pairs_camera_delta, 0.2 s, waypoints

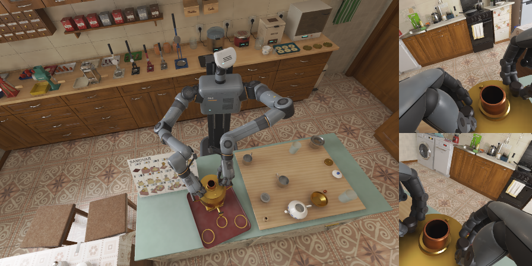R 13 295 980, 40 46 79, 34 73 -60, 20, tips 16 29 123, 25 66 124, 6 64 124, -13 40 66. L 114 257 997, -25 67 69, -34 -73 59, 20, tips 16 -28 123, 25 -65 125, 6 -65 125, -13 -40 67. Base. Camera 1238, -8 -60 -80

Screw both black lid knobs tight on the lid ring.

R: position x=+0 y=+0 z=+2 rotation rx=+0.2 ry=+1.8 rz=+2.4 grip=-13 thumb thumb_x=+2 thumb_y=+12 thumb_z=-3 index index_x=-1 index_y=-8 index_z=-2 middle middle_x=+0 middle_y=-7 middle_z=-2 ring ring_x=+0 ring_y=+0 ring_z=-2 | L: position x=+0 y=+1 z=+1 rotation rx=+0.2 ry=+1.8 rz=+2.4 grip=-17 thumb thumb_x=+2 thumb_y=-15 thumb_z=-4 index index_x=+0 index_y=+6 index_z=-2 middle middle_x=+0 middle_y=+7 middle_z=-3 ring ring_x=+0 ring_y=+0 ring_z=-3 | base forward=+0 left=+0 turn_left=+0.0
